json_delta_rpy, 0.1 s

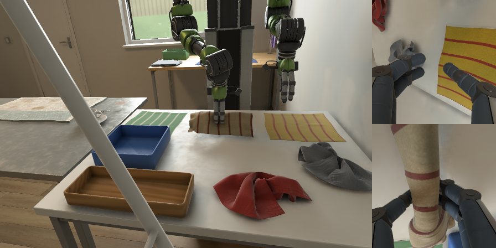R 377 -22 66, 15 0 -99, 99 5 15, 13, tips 0 -29 145, 12 2 146, -12 1 146. L 355 221 151, 50 0 -87, -87 0 -50, 26, tips 0 22 145, 12 -21 146, -12 -21 147. Base. Camera 1228 40 451, -88 -21 -42, -19 98 -7

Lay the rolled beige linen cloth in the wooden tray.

{"right": {"position": {"x": 2.3, "y": -1.7, "z": 5.1}, "rotation": {"roll": 0.0, "pitch": -1.3, "yaw": -0.4}, "grip": 0.00, "thumb": {"thumb_x": 0.0, "thumb_y": 1.6, "thumb_z": -0.1}, "middle": {"middle_x": 0.0, "middle_y": -1.0, "middle_z": -0.5}}}
